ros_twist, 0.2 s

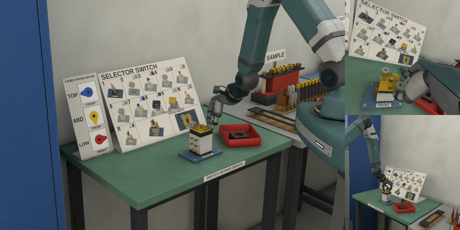R 297 -421 123, 32 1 -95, 5 -100 0, 17, tips 15 25 124, 15 69 125, 7 44 73. Base. Camera 698 1120 757, -16 -92 -36, -99 17 0

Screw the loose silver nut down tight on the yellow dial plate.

twist: {linear: {x: 0.005, y: 0.000, z: -0.003}, angular: {x: -0.14, y: 0.71, z: 0.90}}
gripper: {position: 0.018}
thumb: {thumb_x: -0.002, thumb_y: -0.039, thumb_z: 0.009}
index: {index_x: -0.004, index_y: 0.037, index_z: 0.009}
middle: {middle_x: 0.000, middle_y: 0.000, middle_z: 0.013}
cmd_vel: {linear: {x: 0.000, y: 0.000}, angular: {z: 0.00}}
